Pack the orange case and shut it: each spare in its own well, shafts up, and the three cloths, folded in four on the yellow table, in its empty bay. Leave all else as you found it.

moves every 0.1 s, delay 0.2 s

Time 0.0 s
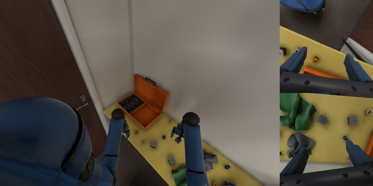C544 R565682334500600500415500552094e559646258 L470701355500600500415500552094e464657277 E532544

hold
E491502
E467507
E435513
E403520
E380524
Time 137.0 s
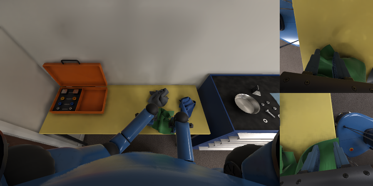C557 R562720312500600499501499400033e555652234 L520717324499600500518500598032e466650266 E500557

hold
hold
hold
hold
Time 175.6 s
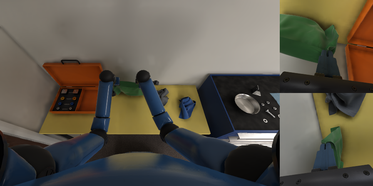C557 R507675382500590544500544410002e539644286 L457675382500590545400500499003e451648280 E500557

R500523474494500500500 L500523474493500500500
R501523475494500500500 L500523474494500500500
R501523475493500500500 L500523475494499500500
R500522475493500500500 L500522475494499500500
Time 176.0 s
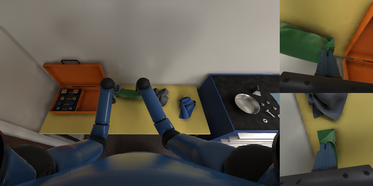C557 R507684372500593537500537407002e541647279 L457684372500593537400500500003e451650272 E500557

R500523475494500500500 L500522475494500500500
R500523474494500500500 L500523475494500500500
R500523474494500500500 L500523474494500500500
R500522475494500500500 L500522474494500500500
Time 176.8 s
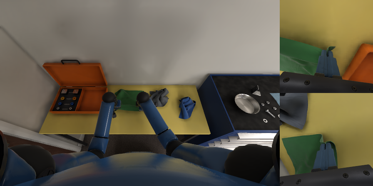C557 R507706348500598518500518402002e546651268 L457706348500598518400500499003e450653258 E500557

R500515478495500500500 L499515478495500500500
R500512479495500500500 L499513479495500500500
R501511480495500500500 L500511480495500500500
R501510480495500500500 L500510480495500501500
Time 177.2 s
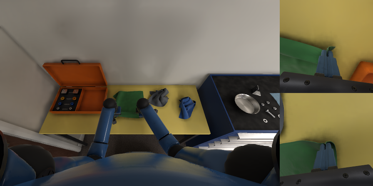C557 R507714339500599511500511401002e548652263 L457714339500599511400500500003e449654252 E500557

R500509480495500500500 L500508481496500501500
R500507484496500500500 L500507484496499500500
R500505488497500500500 L500505488
R500502493 L500503493499500500500
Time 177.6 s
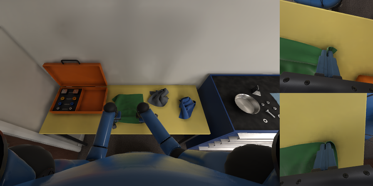C557 R507719329500600502500502400002e549653260 L457719328499600503400499500003e449654248 E500557

hold
R500500500
hold
R500500500500500500518 L500500500499500500517
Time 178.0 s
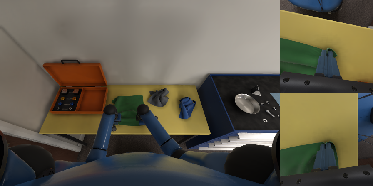C557 R507721325500600500500500400002e550653259 L457721325500600501400500499003e448654246 E500557

hold
hold
hold
hold
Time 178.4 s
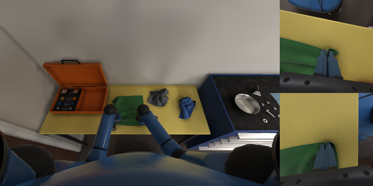C557 R507721325500600500500500400002e550653259 L457721325500600500400500500013e448654246 E500557

L500500500
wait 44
R500500500500500500520 L500500500500500500520
hold
hold
hold
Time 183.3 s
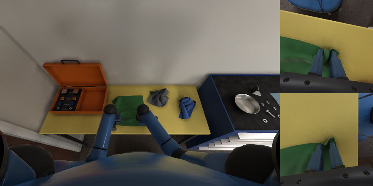C557 R507721325500600500500500400020e550653259 L457721325500600500400500499020e448654246 E500557

hold
hold
hold
hold
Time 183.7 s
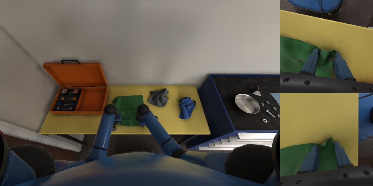C557 R507721325500600500500500400040e550653259 L457721325500600500400500499040e448654246 E500557

hold
R500493500 L500493500
R500486500 L500486500
R501481500 L499481500
R501477501 L499477500
R502477503 L497477502500504500500
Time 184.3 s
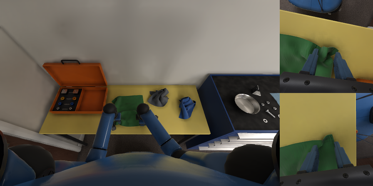C557 R507717325500600500500500400040e550653258 L457717325500600500400500499040e448654246 E500557

R504480506 L493480504500508500500
R506484509 L490484507500511500500
R508488511500500500503 L488488508500514500503
R509490511 L487490509500515500500
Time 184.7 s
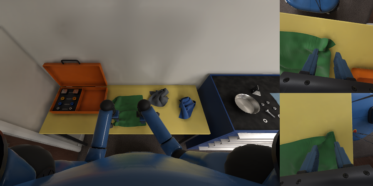C557 R509707327500600500500500400040e550653259 L455707327500600500400500508040e448654247 E500557

R509491512 L487491509500515500500
R509490512 L487490509500515500500
R509490511 L487490509500515501500
R509490511 L487491508500515501500
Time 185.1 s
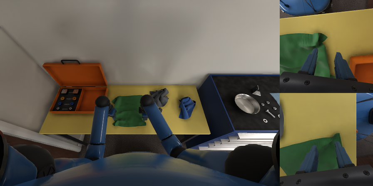C557 R512703333500600500500500400043e549652262 L449703330500600500405500530043e449654250 E500557

R509490512 L487491508500515500500
R509491512 L487490509500515500500
R508491511500500500503 L487490509500515500503
R508490511 L487490509500515500500
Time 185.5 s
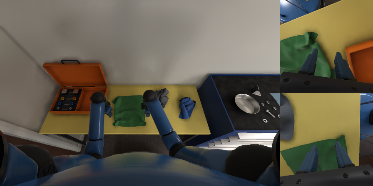C557 R516698338500600500500500400043e549652265 L443699334500600500414500552043e448653255 E500557

R509490511 L487491508500515500500
R508492510 L488492508500513501500
R507493509 L490492506500511501500
R506494507 L493494505500508500500
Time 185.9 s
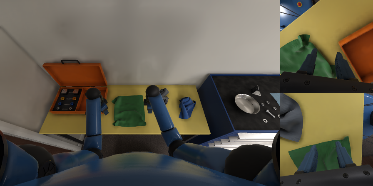C557 R520695342500600500500500400046e549651269 L438695338501600500427500568046e447653260 E500557

R503496505 L495496504500506500500
R501498502
L499499500
hold
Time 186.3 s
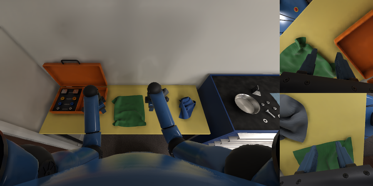C557 R522692346500600500500500400046e548650272 L435692340500600500437500578046e446652263 E500557

hold
R499501498500500500497 L501501503500498500497
R498503496500500500494 L503503506500495500494
R496504493 L504505510500493500500
R495505491500500500489 L504505513500491500488
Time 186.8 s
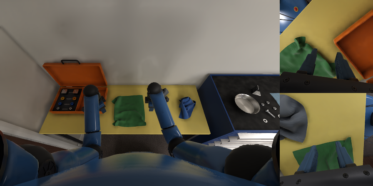C557 R522693345500600500500500400046e548650272 L435693341500600500435500576046e446652264 E500557

R495507489 L505507515500488500500
R494509488500500500494 L507508517500486500495
R493509487 L507508518501486500500
R494509486500500500494 L507508519501486500494
